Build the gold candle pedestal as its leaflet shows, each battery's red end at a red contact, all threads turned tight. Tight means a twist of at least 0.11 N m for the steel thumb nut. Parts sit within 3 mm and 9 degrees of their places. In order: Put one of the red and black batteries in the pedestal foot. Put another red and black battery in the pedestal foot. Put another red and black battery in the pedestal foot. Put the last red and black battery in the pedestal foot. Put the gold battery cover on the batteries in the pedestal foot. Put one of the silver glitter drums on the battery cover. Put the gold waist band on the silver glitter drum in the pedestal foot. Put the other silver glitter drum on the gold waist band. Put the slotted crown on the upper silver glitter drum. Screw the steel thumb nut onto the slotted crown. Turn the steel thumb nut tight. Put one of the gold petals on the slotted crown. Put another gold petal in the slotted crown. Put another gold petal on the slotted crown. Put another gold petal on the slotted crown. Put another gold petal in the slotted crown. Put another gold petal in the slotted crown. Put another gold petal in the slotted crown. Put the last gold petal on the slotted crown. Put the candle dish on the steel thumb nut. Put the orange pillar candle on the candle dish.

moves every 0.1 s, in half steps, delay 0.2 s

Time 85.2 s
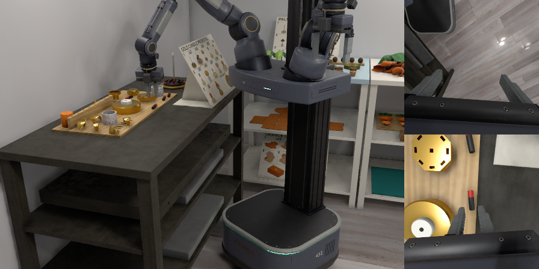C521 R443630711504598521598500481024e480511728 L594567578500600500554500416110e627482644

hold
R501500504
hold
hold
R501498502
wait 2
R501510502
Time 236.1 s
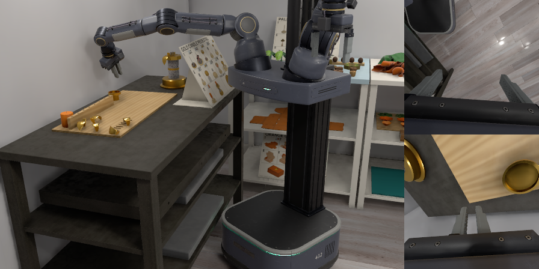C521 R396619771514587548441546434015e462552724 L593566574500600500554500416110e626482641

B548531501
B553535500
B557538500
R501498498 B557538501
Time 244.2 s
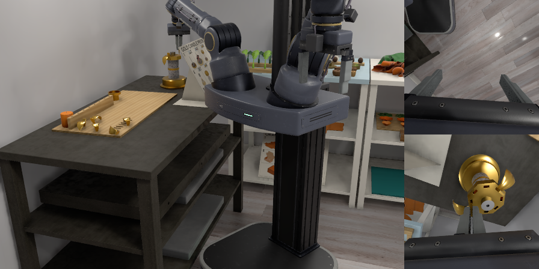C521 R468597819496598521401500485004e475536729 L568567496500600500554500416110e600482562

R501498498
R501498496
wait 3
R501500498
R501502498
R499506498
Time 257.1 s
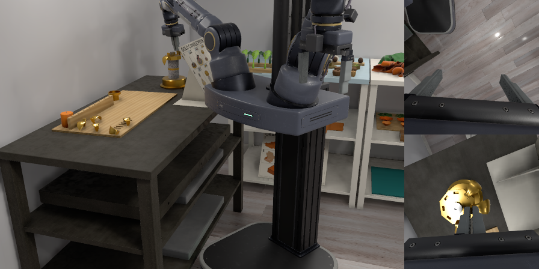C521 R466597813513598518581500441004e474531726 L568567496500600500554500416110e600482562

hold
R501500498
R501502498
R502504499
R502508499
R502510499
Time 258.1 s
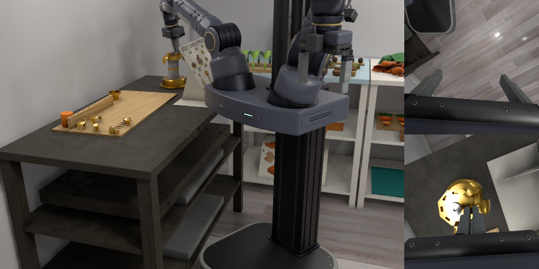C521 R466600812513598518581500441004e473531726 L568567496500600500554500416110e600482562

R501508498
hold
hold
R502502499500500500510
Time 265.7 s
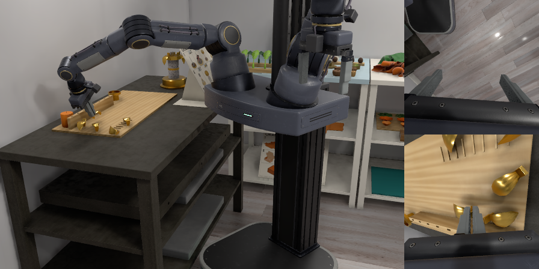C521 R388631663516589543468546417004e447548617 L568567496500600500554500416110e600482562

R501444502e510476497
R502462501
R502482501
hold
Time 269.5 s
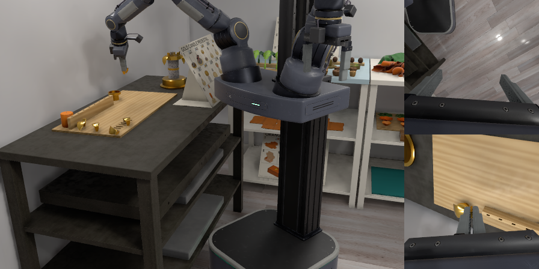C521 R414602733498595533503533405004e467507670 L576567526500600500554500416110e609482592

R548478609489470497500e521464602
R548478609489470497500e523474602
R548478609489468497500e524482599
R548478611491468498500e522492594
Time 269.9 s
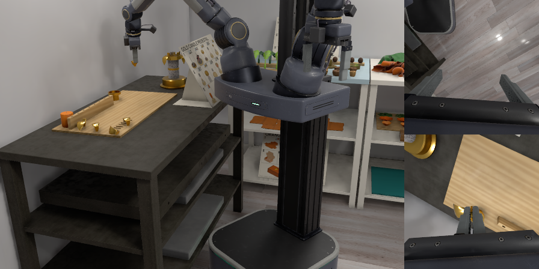C521 R423598753495597525521526406004e470500687 L576567526500600500554500416110e609482592

R547478607491470497500e515502585
R550476608491470497500e507514579
R550476610490470495500
R552478608492470494500
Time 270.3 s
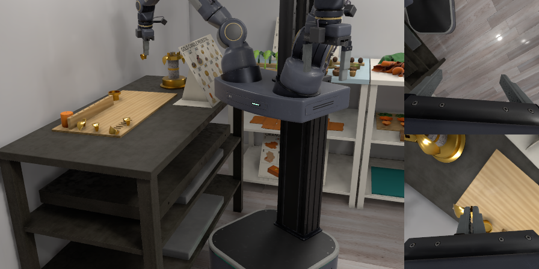C521 R432594776492598516543518411004e474498706 L576567526500600500554500416110e609482592

R552482608492470494500
R552486608492470494500
R548500604492470494500
R547514599494470494500
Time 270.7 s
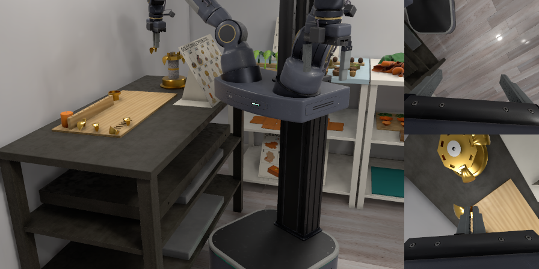C521 R443590798494600508562510422004e474505723 L576567526500600500554500416110e609482592

R543528585494474494500
R534532571496478495500
R526528551497484497500
R516520533499490498500
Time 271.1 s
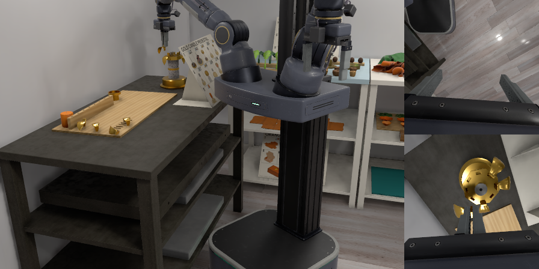C521 R451593817498600501576502435004e475519741 L576567526500600500554500416110e609482592

R508508514
R503502503500498500500
hold
hold
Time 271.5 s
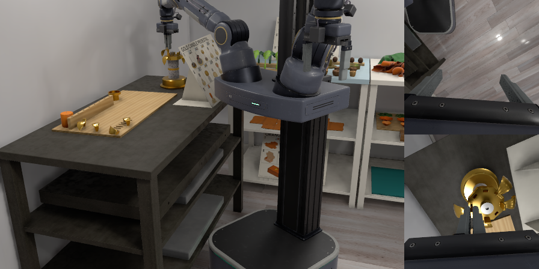C521 R454597824500600500581500441004e478528749 L576567526500600500554500416110e609482592

hold
hold
R501496498
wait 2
R503498497
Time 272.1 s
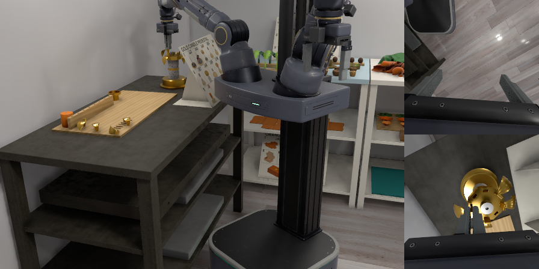C521 R454597823500600500581500441004e478528749 L576567526500600500554500416110e609482592

hold
hold
R502500499
R502502499
R500506500
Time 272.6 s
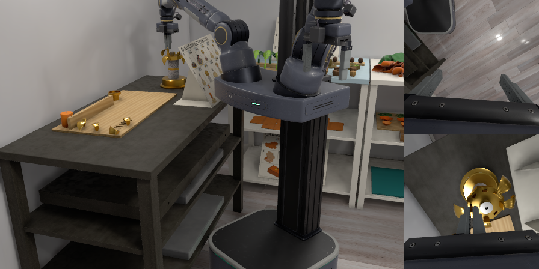C521 R454597823500600500581500441004e477527749 L576567526500600500554500416110e609482592

R502508499
R502510499
R501510498
R501510498
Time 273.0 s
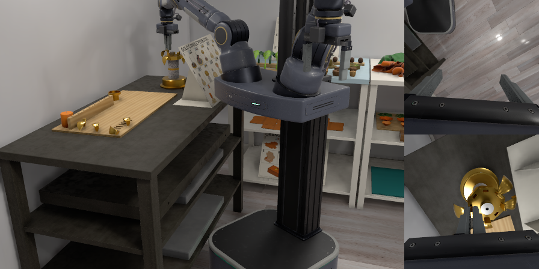C521 R454599823500600500581500441004e477528749 L576567526500600500554500416110e609482592

R503512497
R503510497
R503508497
hold
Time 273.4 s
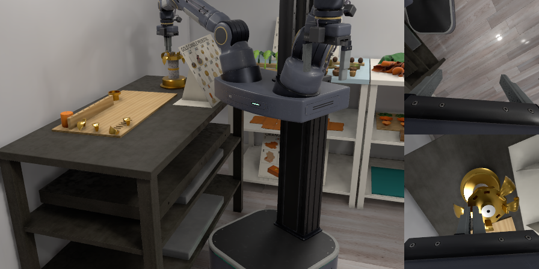C521 R454601823499600500581501441004e477528749 L576567526500600500554500416110e609482592

hold
R503500497499500498510
R503500497499500498509
hold
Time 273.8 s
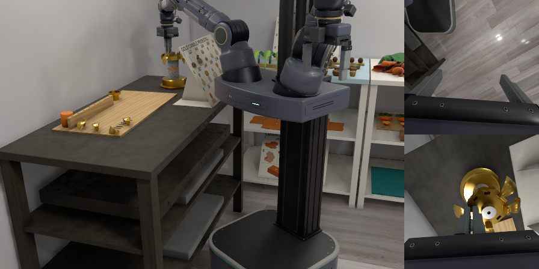C521 R454602823500600500581501441004e477529749 L576567526500600500554500416110e609482592

R502498499
hold
R502492499
R502482499501500502500
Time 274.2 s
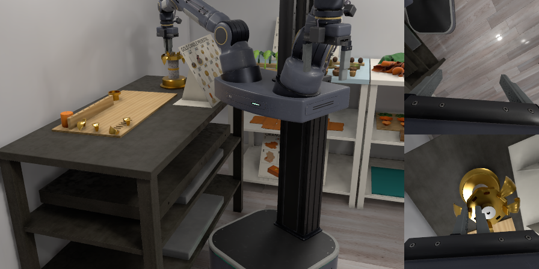C521 R454602823500600500581500441013e477529749 L576567526500600500554500416110e609482592

R500468492502504501500
R498458480502510501500e492468473
R494458458504520501500
R490464438507528502500
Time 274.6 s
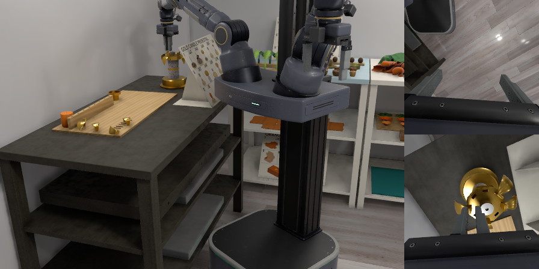C521 R454597822499600501579501438013e476525747 L576566526500600500554500416110e609482592

R486478414509536502500
R486496398511544503500
R482512384511548503500
R480520381512550505500e501440399
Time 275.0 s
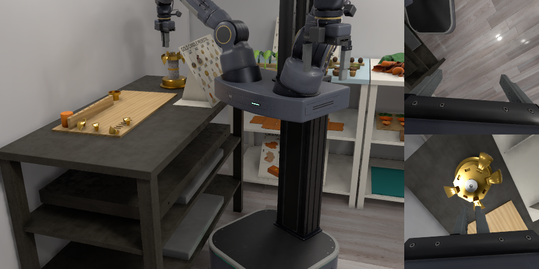C521 R451593808499600507564506424013e474514735 L576567526500600500554500416110e609482592

R483522382512548505500e503454405
R483524382511548507503e506462408
R480524381511548509500
R481522382511548509500
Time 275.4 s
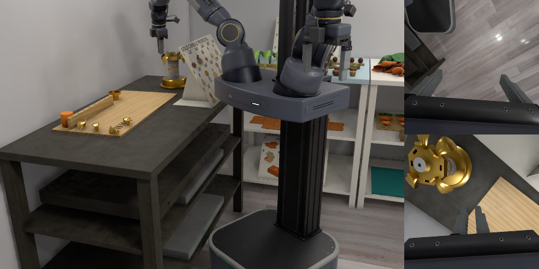C521 R447597784499599516533516407013e474501714 L576567526500600500554500416110e609482592

R480522381511548509500
R480524379512548511500
R479524381512548513500e485518375
R479522381511548515500e488532364
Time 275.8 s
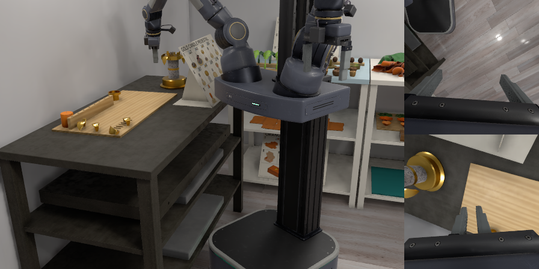C521 R442602756499596526494526404016e475496689 L576567526500600500554500416110e609482592

R480522381511548515500
R482522384511546515500
R481524382512546517500
R482522384512546519500
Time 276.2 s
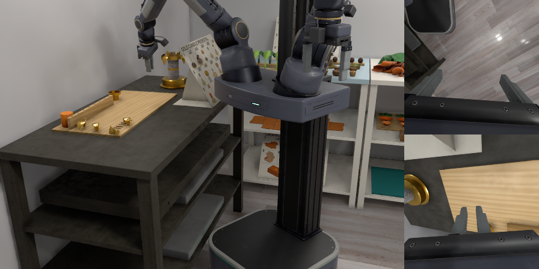C521 R438606735499594534463531412016e473502667 L576567526500600500554500416110e609482592

R481524382510546520500
R479522383511546522500
R479524383511544522500
R481522382511544524500e563598406
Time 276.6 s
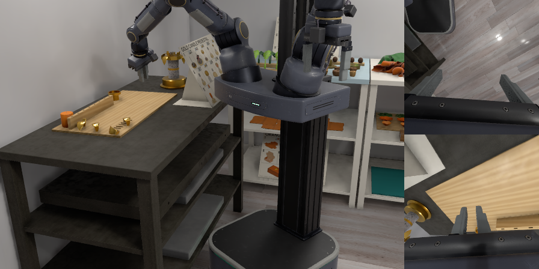C521 R433612707499590544430530436016e482521633 L576567526500600500554500416110e609482592

R482522386509544524500e559596426
R480522385510544526500
R480524385510542526500
R480522385510540526500
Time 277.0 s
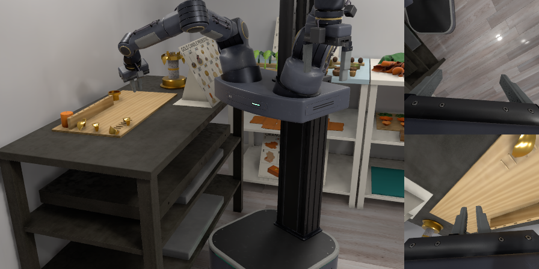C521 R429617682498585552409520464016e495541616 L577567526500600500554500416110e609482592

R480522385511540528500
R478522386511542528500
R478524386511540530500e500572494
R478528387511540530500e489568503
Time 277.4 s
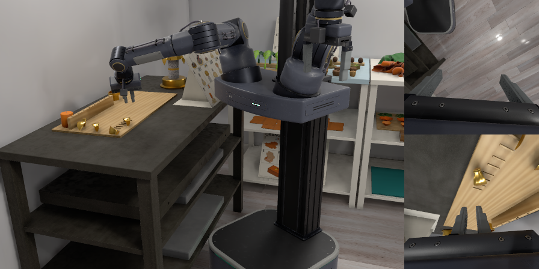C521 R426621661498581559401506489016e501553611 L577567526500600500554500416110e609482592

R482530401509536529500
R483528417508530527500
R487524437506522521500
R490520461504516513500
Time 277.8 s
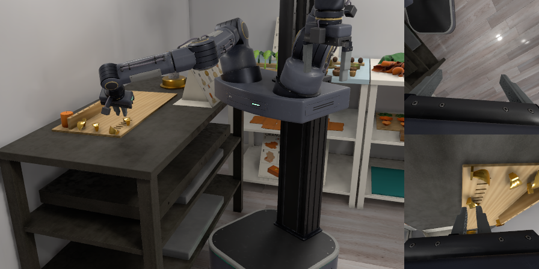C521 R422627638499575566402485515016e499566612 L577567526500600500554500416110e609482592

R492510481500508508500
hold
hold
hold
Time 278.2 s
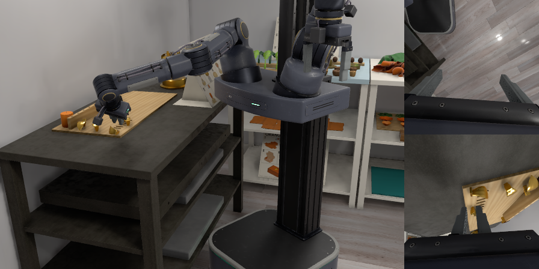C521 R420630630498573568406476523016e494571614 L577567526500600500554500416110e609482592

R501500502
hold
R501500504
R500500506
hold
R499500504
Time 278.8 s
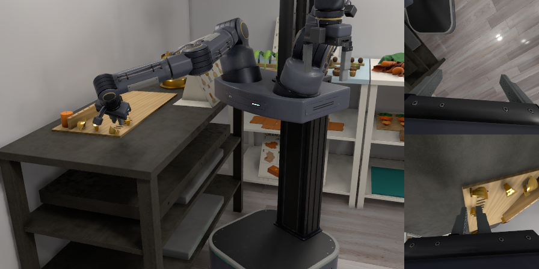C521 R420630630498573568406476523016e494571614 L577567526500600500554500416110e609482592

hold
hold
R498502501499502498500
R496510499499504496500
R492526500497504497500
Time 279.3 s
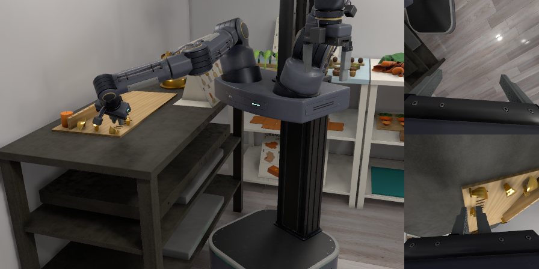C521 R420631630499573568406477524016e493571614 L577567526500600500554500416110e609482592

R490540503
R491540505499502498500
R493532504
R497518503
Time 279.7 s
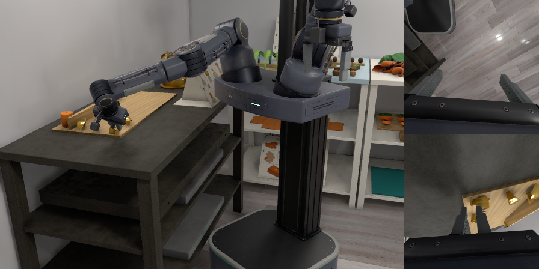C521 R418638630502574567406479526016e488574617 L577567526500600500554500416110e609482592

hold
hold
R501498502498500501484
hold
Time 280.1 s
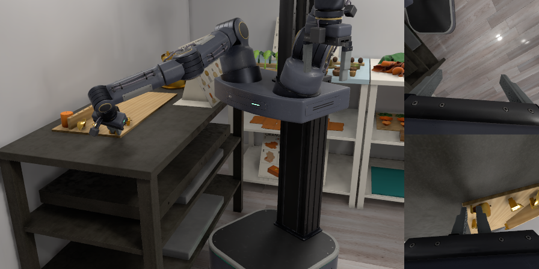C521 R417640630502574567406479526016e487576619 L577567526500600500554500416110e609482592

hold
hold
hold
hold
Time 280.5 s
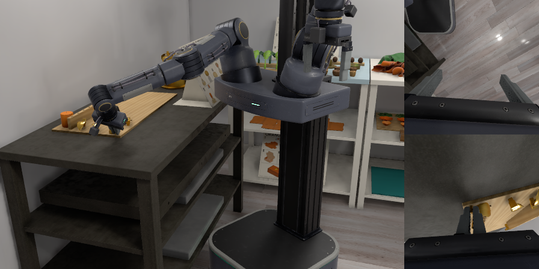C521 R417640630502574567406479526004e487575618 L577567526500600500554500416110e609482592

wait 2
R501490504
R501480504
R502466512498496501500e519488488
R504456526494490500500
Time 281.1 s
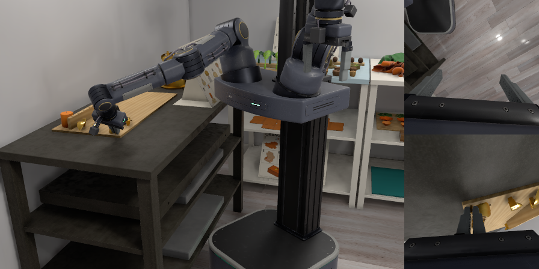C521 R417638630502574567406479526004e487574618 L577567526500600500554500416110e609482592

R508450546488482502500
R512450567484474501500
R517456589480468502500
R519464603477464501500
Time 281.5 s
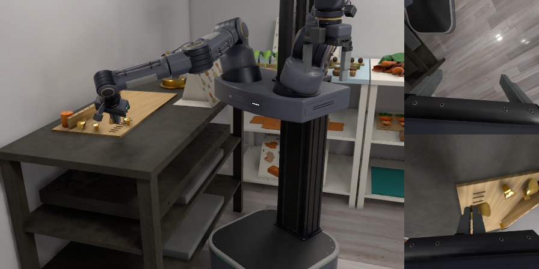C521 R419629639494580560403480516004e499567612 L577567526500600500554500416110e609482592

R522470614477460499500e528418496
R523476616475460495500e497404511
R524478614477460494500e468388531
R524476614477460492500e442370555
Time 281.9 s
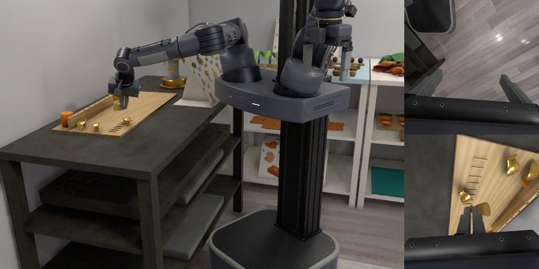C521 R422623658482588545402482496004e505554610 L577567526500600501554500416110e609482592

R526476613478460490500e424368581
R527476617478460488500e412368608
R527476617478460488500e410384630
R526474613479460487500e418410638
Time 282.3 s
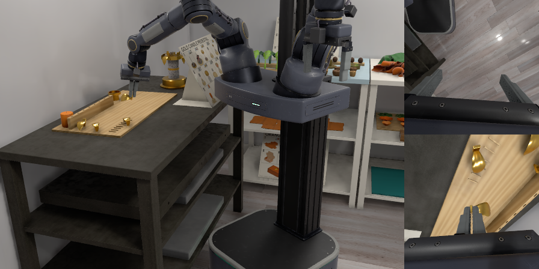C521 R427618681477595523406484471004e495529621 L577567526500600501554500416110e609482592

R529474615481458485500e428432641
R530474614480458483500e436456634
R530474614482460482500
R530474614484460482500
